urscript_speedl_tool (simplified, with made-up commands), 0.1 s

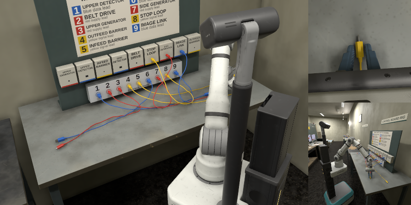R 408 921 1499, 48 87 13, 27 0 -96, 21. Base. Camera 936, -3 54 84, 100 6 0

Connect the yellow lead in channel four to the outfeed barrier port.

speedl(in_tool([-0.003, -0.003, -0.007, 0.00, 0.04, 0.00]), a=5)
rq_move(207)
set_base([0.000, 0.000, 0.00])
